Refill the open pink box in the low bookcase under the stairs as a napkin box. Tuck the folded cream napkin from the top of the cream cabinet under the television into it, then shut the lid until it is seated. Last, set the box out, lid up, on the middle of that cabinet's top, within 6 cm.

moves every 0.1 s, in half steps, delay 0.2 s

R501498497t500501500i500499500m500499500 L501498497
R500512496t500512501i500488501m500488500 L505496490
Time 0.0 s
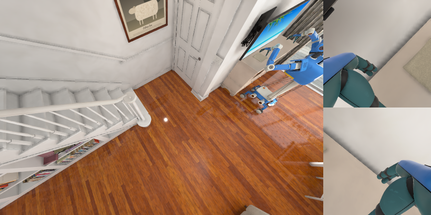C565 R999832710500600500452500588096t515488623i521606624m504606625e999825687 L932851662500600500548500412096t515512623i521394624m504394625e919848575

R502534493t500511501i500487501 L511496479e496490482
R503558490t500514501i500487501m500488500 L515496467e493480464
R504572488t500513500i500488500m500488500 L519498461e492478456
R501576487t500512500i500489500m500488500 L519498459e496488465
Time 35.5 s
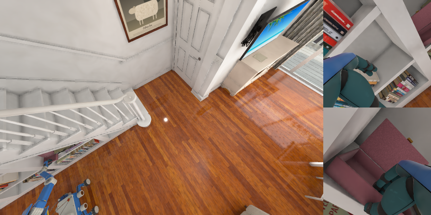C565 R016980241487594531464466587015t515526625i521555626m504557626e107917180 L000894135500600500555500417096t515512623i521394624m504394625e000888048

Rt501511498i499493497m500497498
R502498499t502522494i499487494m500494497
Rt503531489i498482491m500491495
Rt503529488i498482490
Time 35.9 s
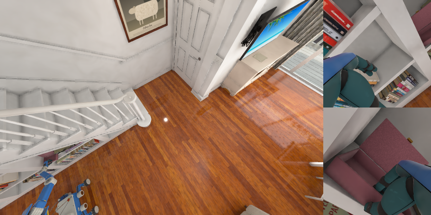C565 R016980242487594531464466587003t516532624i521548625m504551624e107917180 L000895135500600500555500417096t515512623i521394624m504394625e000888048

Rt503528488i497480490m501493496
Rm501492496
Ri497479489
hold
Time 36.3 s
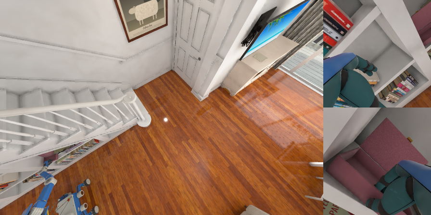C565 R016980241487594531464466587000t516534624i521548625m504549624e107917180 L000894135500600500555500417096t515512623i521394624m504394625e000888048

hold
R507480497505494502500
R515464494508488504500
R527448486510482505500e570488532
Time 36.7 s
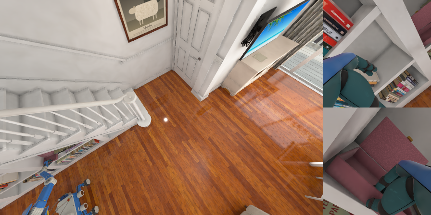C565 R016980241487594531463466586000t515533624i521548625m503549624e108917180 L000895135500600500555500417096t515512623i521394624m504394625e000888048

R540440470511480507500e587488532
R555444443511482507500e602492526
R566452420508486505500e603500513
R571458405506488504500e600500505
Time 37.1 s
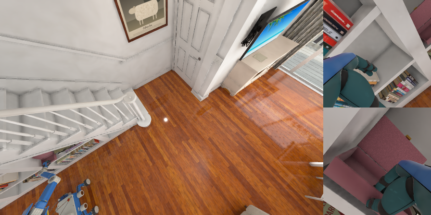C565 R023969236479591536454459579000t515533624i521547625m503549624e125915186 L000894135500600500555500417096t515512623i521394624m504394625e000888048

R573456404504488505500e599494501
R573454404503488503500e590488500
R574452406503488501500e583482499
R569448410500488500500e576478497
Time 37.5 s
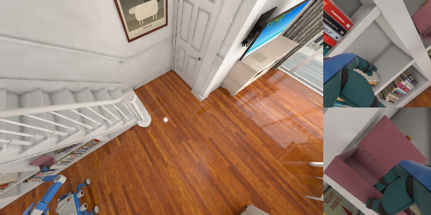C565 R036962217474590536449455573000t515533624i521547625m503549624e145914187 L000895135500600500555500417096t515512623i521394624m504394625e000888048

R561448417500486500500e567472496
R545450426500476500500e558462500
R530450431500466500500t503528488m502491495e553450504
R515448439500460500500
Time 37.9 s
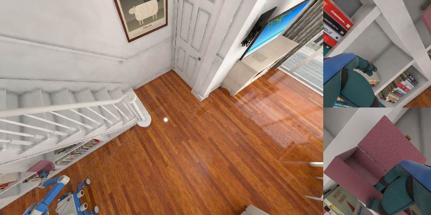C565 R048952201471590533441456567000t515533624i521547625m503549624e159908187 L000894135500600500555500417096t515512623i521394624m504394625e000888048

R511448443500460500500
R509448443499460498500
R507448444500460500500 L500492496
R507448446500458500500 L491472488503500501500e498466477
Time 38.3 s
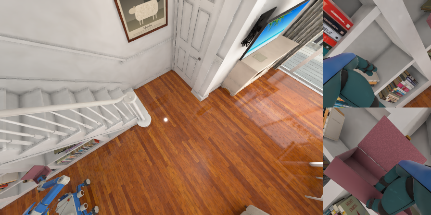C565 R051942187463590523422457546000t515533624i521547625m502549624e167897188 L000894135500600500555500417096t515512623i521394624m504394625e000888048

R507448446500460500500 L479446478505500502500e499448462
R509446445500460500500 L472428472506500504500
R509448443498460501500 L472424470506500504500
R507450446497460499500 L470424471506500504500
